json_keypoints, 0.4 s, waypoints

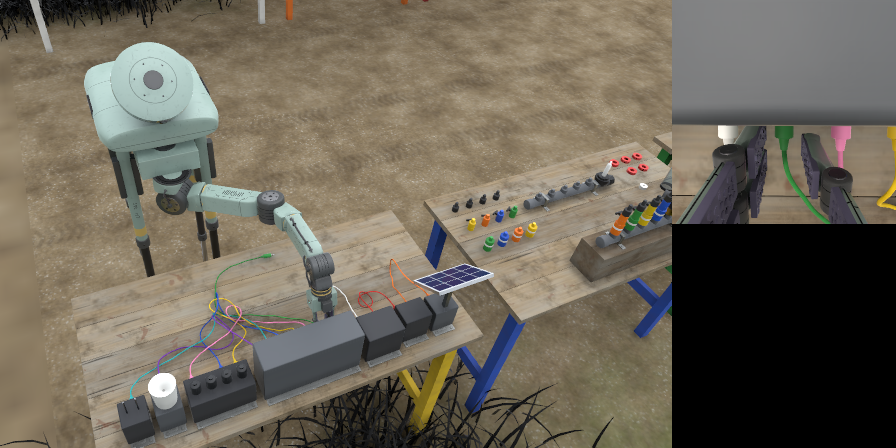R 859 303 892, 22 0 -98, 0 -100 0, 26. Base. Camera 1774 -197 2399, -62 34 -71, 42 90 7
{"arm": {"points": [833.5, 302.4, 1009.1, 859.4, 325.8, 892.0, 859.3, 280.0, 891.8]}, "base": [0.0, 0.0, 0.000]}

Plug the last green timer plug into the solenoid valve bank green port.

{"arm": {"points": [789.9, 303.0, 1049.1, 813.3, 325.7, 931.4, 813.3, 279.8, 931.5]}}
